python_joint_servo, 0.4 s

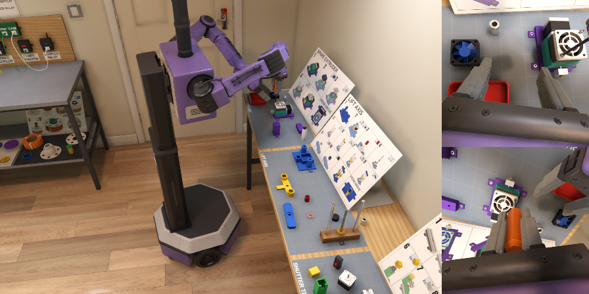R joints 111 3 62 77 94 83 -158, 510 43 152, 0 0 -100, -31 95 0, 20. L joints 96 53 57 126 13 54 66, 497 125 71, 62 -27 -73, -40 -92 0, 70. Torso joints 753. Base. Camera -204 -1418 1119, 20 74 -64, 95 -30 -5
right.servo_j([1.936, 0.044, 1.078, 1.342, 1.642, 1.454, -2.759])
right.gripper.move(0.020)
left.servo_j([1.668, 0.932, 0.992, 2.203, 0.226, 0.944, 1.144])
left.gripper.move(0.070)
torso.move(0.753)
base.move(0.000, 0.000, 0.000)

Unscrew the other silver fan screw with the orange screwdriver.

right.servo_j([1.963, 0.037, 1.067, 1.333, 1.676, 1.461, -2.158])
right.gripper.move(0.000)
left.servo_j([1.665, 0.931, 0.992, 2.199, 0.225, 0.940, 1.145])
torso.move(0.754)
